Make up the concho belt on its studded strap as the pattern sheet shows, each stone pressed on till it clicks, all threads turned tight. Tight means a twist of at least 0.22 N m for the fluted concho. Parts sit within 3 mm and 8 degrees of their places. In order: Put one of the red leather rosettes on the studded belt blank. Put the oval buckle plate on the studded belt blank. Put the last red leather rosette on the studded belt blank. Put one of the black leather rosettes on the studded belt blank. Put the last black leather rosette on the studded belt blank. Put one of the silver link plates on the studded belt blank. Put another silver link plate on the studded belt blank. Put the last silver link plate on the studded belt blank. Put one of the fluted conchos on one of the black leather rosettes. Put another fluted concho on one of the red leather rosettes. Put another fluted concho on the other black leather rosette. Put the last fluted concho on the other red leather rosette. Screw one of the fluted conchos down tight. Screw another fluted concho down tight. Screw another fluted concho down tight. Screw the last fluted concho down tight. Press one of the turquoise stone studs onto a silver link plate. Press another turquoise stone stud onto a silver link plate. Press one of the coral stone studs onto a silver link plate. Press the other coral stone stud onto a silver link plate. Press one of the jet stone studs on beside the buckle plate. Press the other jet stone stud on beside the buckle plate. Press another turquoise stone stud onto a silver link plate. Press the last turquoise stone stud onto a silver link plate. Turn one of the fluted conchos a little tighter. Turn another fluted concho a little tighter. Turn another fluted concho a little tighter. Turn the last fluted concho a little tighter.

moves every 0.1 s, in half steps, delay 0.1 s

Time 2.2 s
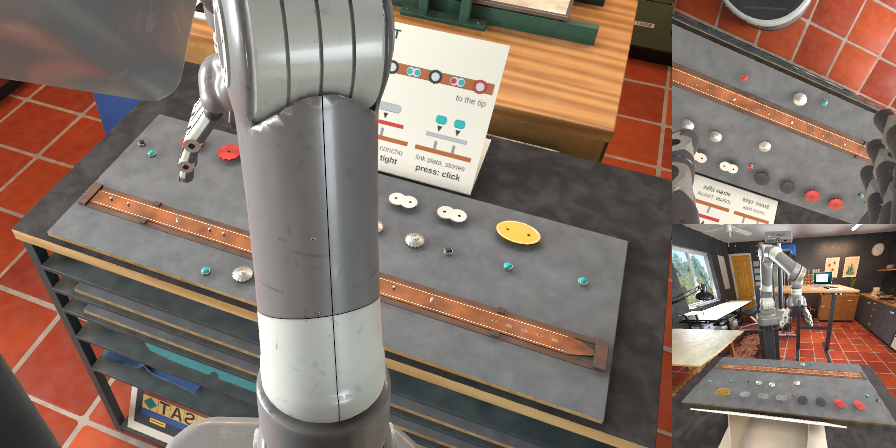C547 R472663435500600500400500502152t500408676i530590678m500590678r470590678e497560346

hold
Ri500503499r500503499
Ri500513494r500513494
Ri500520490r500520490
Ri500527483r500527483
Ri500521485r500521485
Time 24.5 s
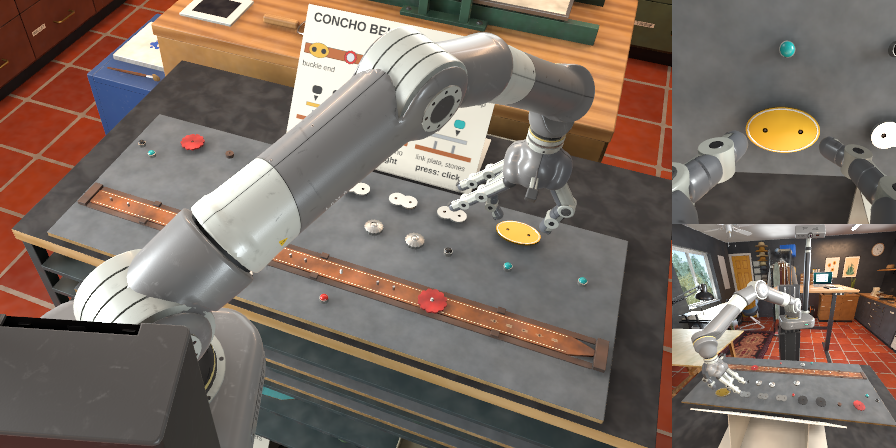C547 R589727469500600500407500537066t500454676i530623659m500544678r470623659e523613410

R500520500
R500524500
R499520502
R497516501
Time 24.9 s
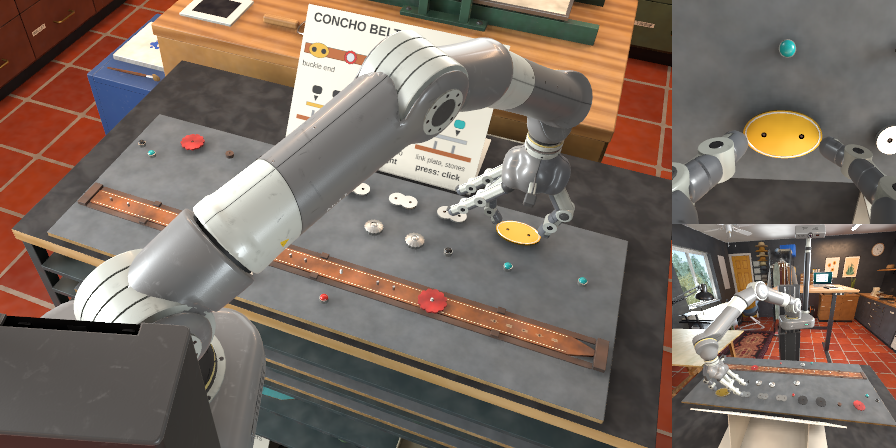C547 R589730469500600500407500537066t500454676i530623659m500544678r470623659e524615411

R500510500
hold
R500502500
hold
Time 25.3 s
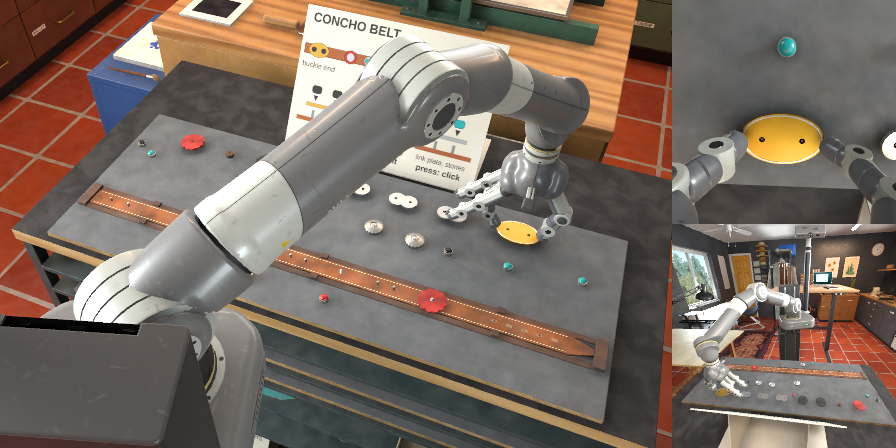C547 R589733469500600500407500537067t500454676i530623659m500544678r470623659e524617411

Rm500499500
Rt500504500m500496500
Rt500505500m500495500
hold
Rt500505500m500495500
Rt500505500m500495500
R501502498t500505500m500495500
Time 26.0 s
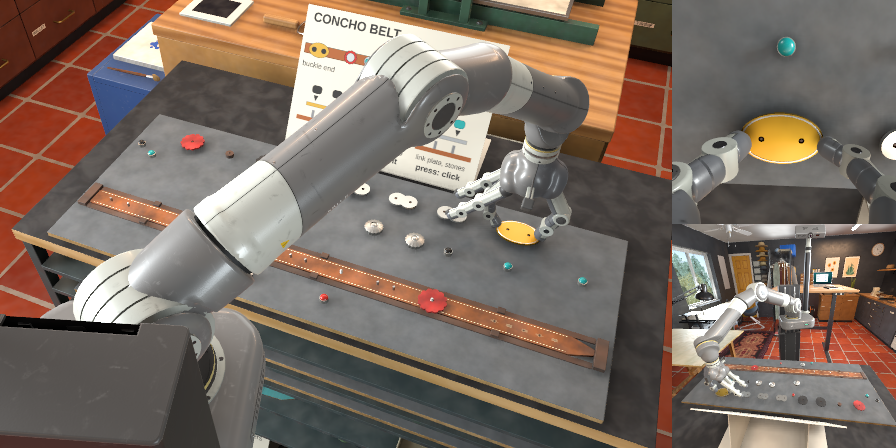C547 R589732469500600500407500537060t500458676i530623659m500542678r470623659e524616411

Rt500505500m500495500
Rt500501500m500495500
Rt500502499m500497499
Rt500505499i500499501m500492499r500499501
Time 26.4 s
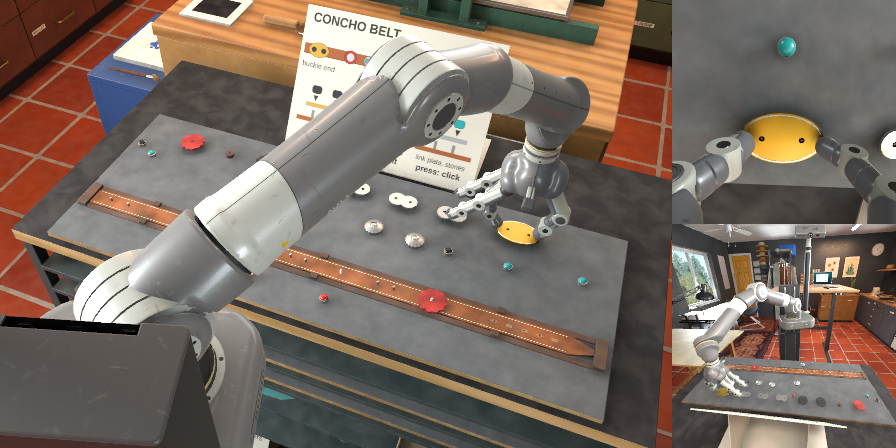C547 R589732469500600500407500537056t500460676i530623659m500540678r470623659e524616411

Rt500507498i500494505m500490498r500494505
R501502498i500491508r500491508
R501498498i500491507r500491507
R500492500i500492506r500492506
R500486500i500494504r500494504
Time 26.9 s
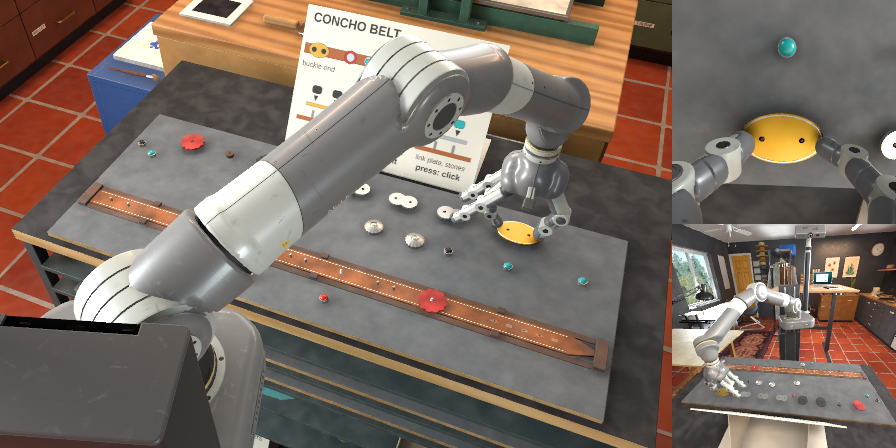C547 R589732469500600500407500537056t500461676i530613667m500540678r470613667e524616411

R500482500
R496480499
R482484502
R464488507
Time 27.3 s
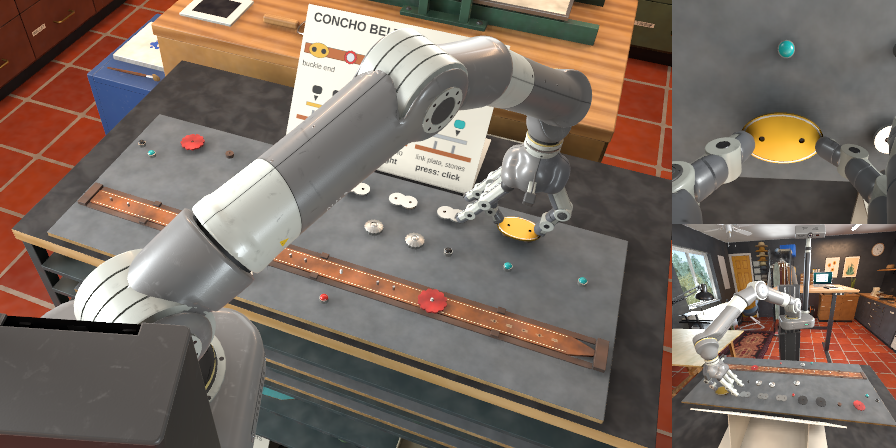C547 R588729469500600500407500537056t500461676i530604673m500540678r470604673e523614410

R438490510
R417490512
R394492516
R374496517e440442515
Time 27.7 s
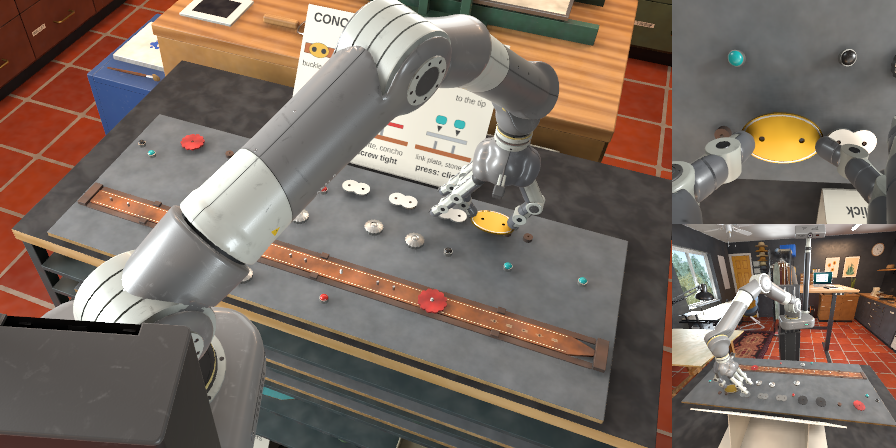C547 R573727471501600500407501537056t500461676i530604673m500540678r470604673e517605411

R364498520
R364498520
R367498520
R367500520
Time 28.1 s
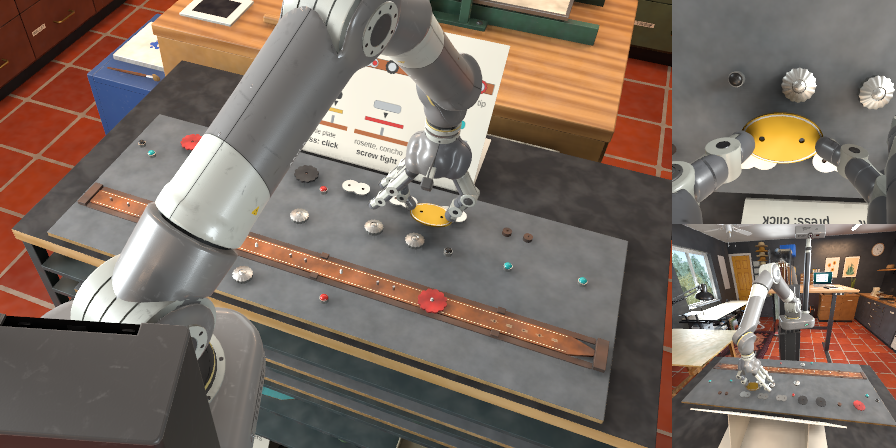C547 R544727475501600500407501537056t500461676i530604673m500540678r470604673e504593414

R367500520
R365500519
R367498520
R367498520499498502500
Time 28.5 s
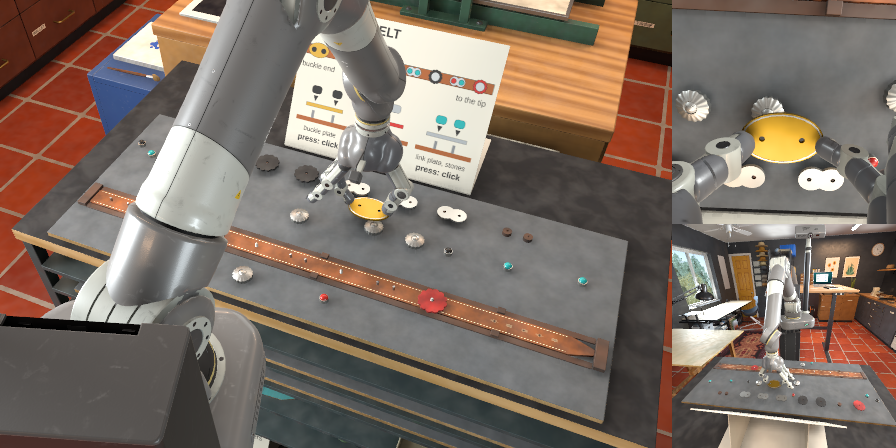C547 R514727480501600500407501537056t500461676i530604673m500540678r470604673e490586417

R365500519
R367500520
R367498520
R367498520
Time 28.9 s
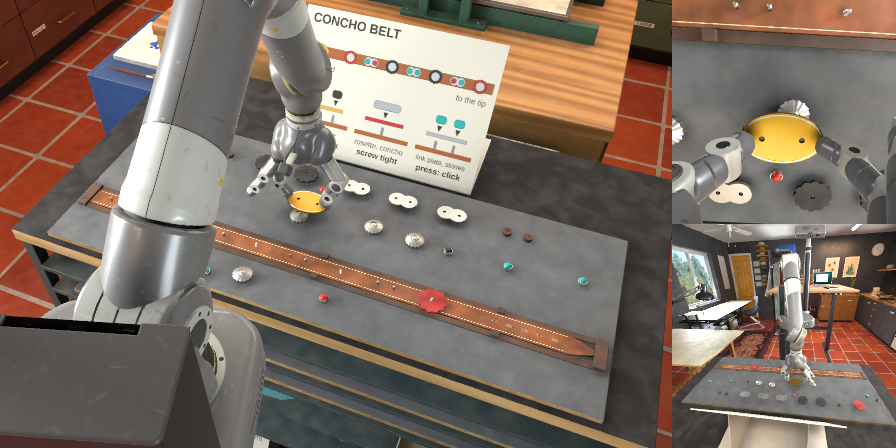C547 R485727484501600500407501537056t500461676i530604673m500540678r470604673e476583420

R366498521
R365500519e427502516
R367500520
R367498520
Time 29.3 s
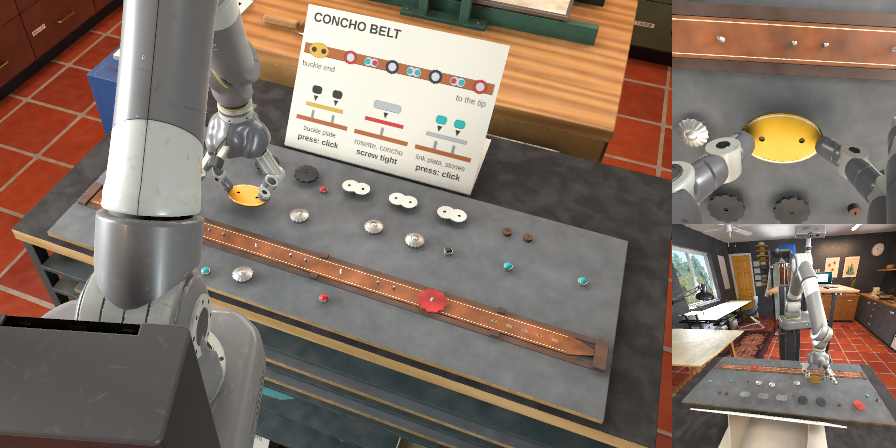C547 R455727488501600500407501537056t500461676i530604673m500540678r470604673e460582424

R367498520
R365500519
R365500519
R370500519
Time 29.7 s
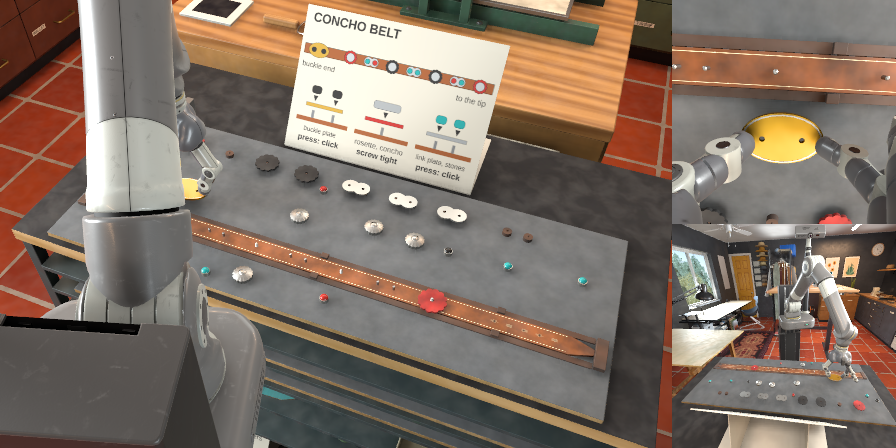C547 R426727492501600500407501537056t500461676i530604673m500540678r470604673e445585427

R385498517
R407500513
R434500509
R457500507
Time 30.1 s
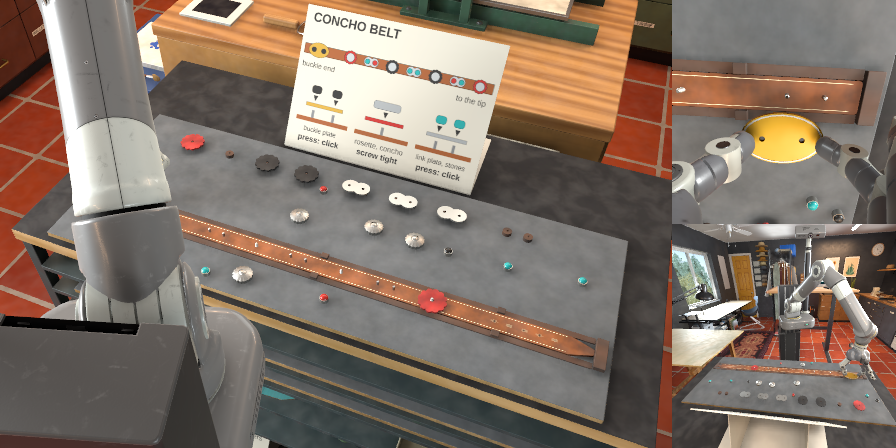C547 R402727496501600499407501537056t500461676i530604673m500540678r470604673e432590429

R478498504
hold
hold
R503500499502500501500
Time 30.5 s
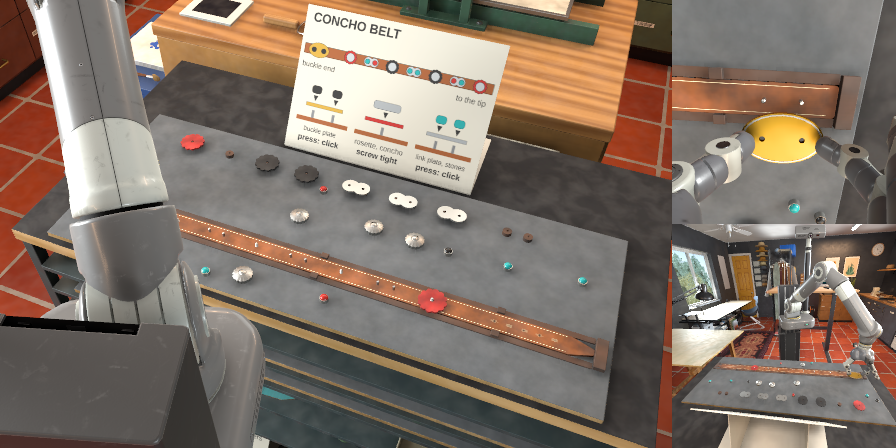C547 R398727496500600500407501537056t500461676i530604673m500540678r470604673e429592430

hold
hold
R494500487
R490504472
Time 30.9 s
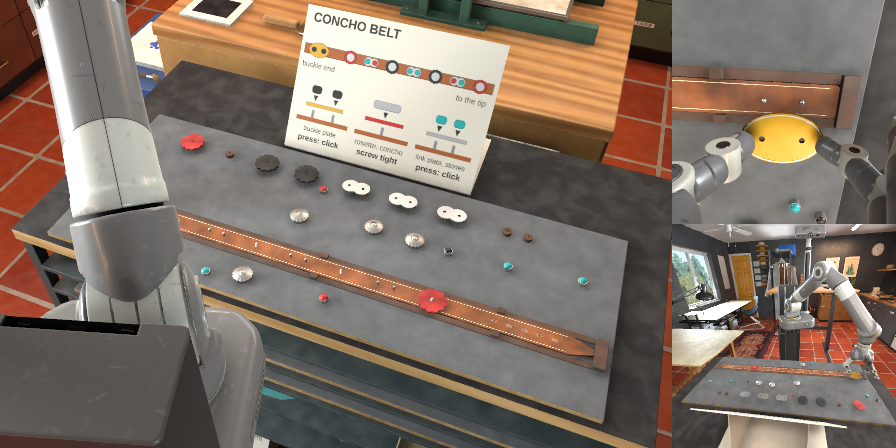C547 R398727496500600500407500537056t500461676i530604673m500540678r470604673e429592430

R487506465500502500500
R489506469
R492508480
R495508489
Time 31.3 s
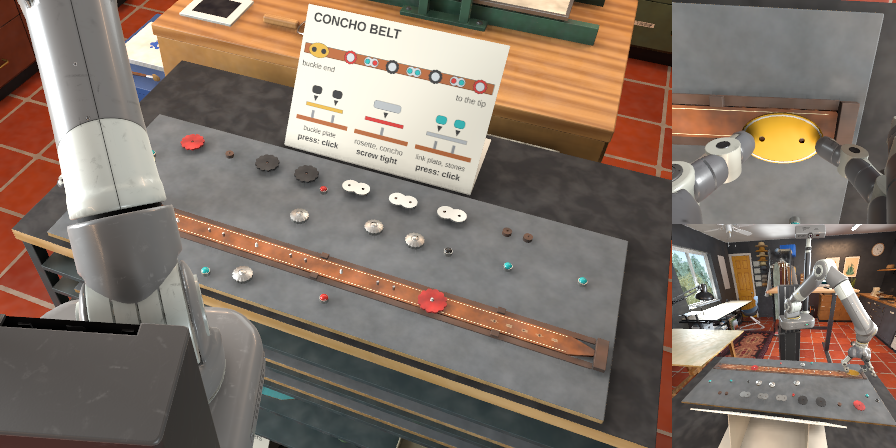C547 R395729489500600500407500538056t500461676i530604673m500540678r470604673e427590427

R499510494
R501512498
R501514498
R500516500
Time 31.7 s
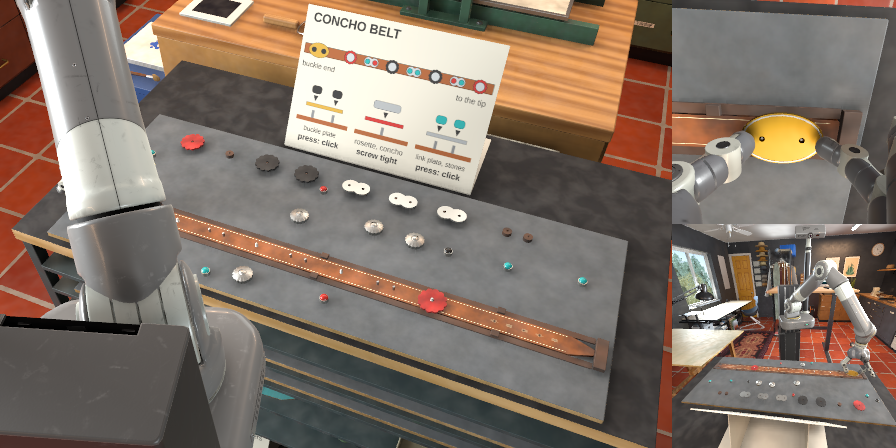C547 R395731488500600500407500538056t500461676i530604673m500540678r470604673e427590428

R500510500
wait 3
Ri500506496r500506496
Rt500504499m500493499
R500498500t500498500i500514490m500499500r500514490
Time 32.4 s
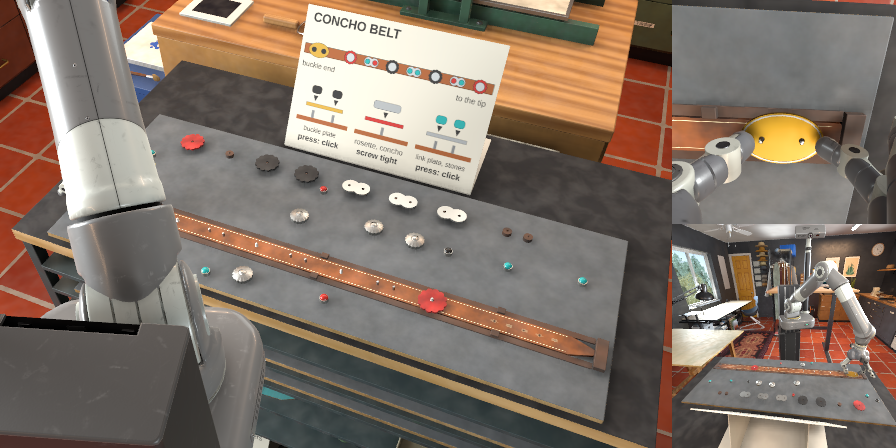C547 R395733488500600500407500538056t500460676i530605672m500540678r470605672e426592429

R500496500t500494500i500519485m500503500r500519485
R500492500t500494500i500516487m500504500r500516487
R500488500
R502482501i500505496r500505496
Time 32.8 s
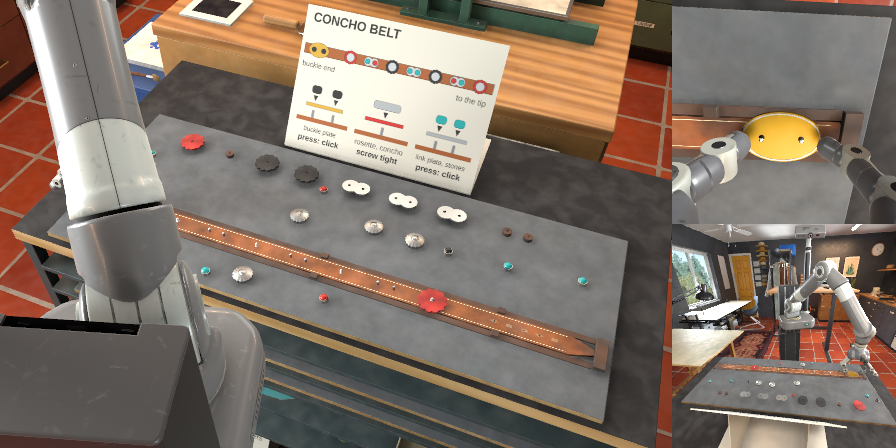C547 R395732488500600500407500538063t500456676i530620662m500542678r470620662e427591428

R502478501i500505496r500505496
R500484500i500504496r500504496
Ri500502498r500502498
R500500500i500503498r500503498
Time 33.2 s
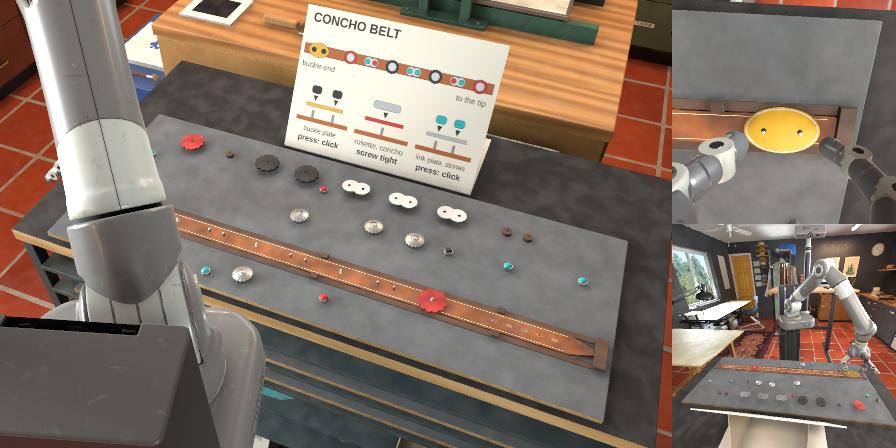C547 R395728488500600500407500537065t500455676i530622659m500543678r470622659e427589427

Rr500504496
R502498501t500504500i500502498m500496500r500502498
R510490514t500512500m500488500
R519482529m500488500
